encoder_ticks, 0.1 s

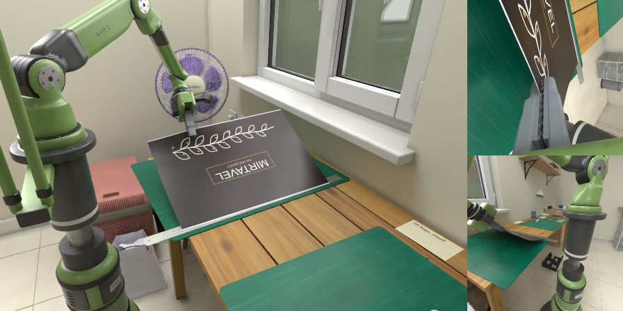R joints -38 63 86 -58 83 42, 358 119 129, -6 -72 -69, -6 -69 72, 1. Camera 83 -745 516, 39 81 -44, 90 -43 0
1618,2760,3023,1383,2997,2524,1

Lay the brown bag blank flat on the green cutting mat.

1586,2841,2881,1376,3079,2473,0
